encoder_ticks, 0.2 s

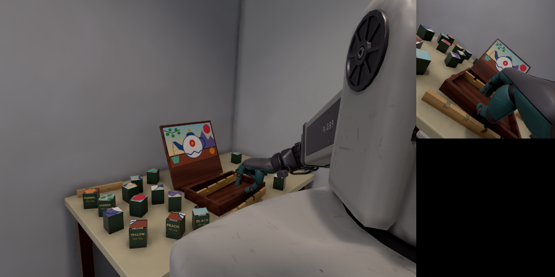R joints 33 66 32 68 -57 -99, 590 -145 70, 32 21 -92, 80 46 39, 22, tips 15 29 122, 24 66 123, 6 66 123, -8 32 78, -18 32 70. Torso joints 690. Base. Camera -21 249 390, 90 -38 -22, -38 -92 4
2419,2800,32,2827,1404,924,22,15,29,122,24,66,123,6,66,123,-8,32,78,-18,32,70,690,0,0,2048

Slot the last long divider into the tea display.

2448,2786,42,2850,1388,884,22,15,30,122,24,66,123,6,66,123,-8,32,77,-18,32,70,690,0,0,2048
